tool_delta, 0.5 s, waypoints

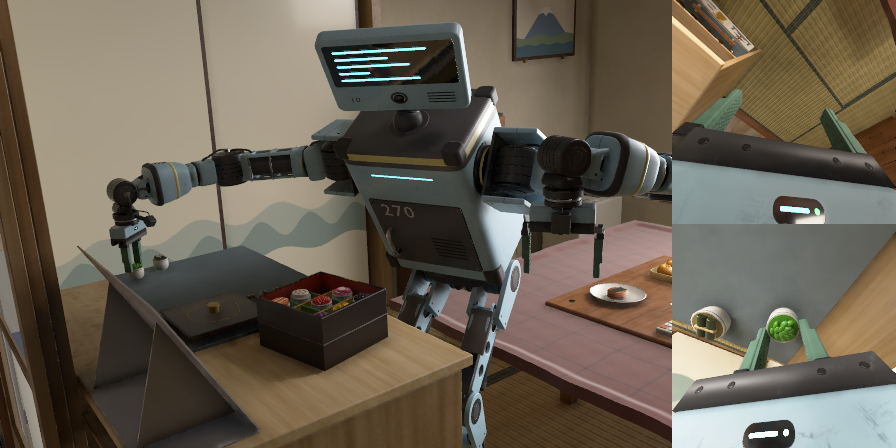R -597 560 1757, 0 100 1, -23 1 -97, 43. L 390 425 1166, 0 100 -1, 93 0 -38, 110. Base. Camera 613, -2 26 97, 100 6 0

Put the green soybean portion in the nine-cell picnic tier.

R554521445500500481496 L500500500500500501500 B499500500
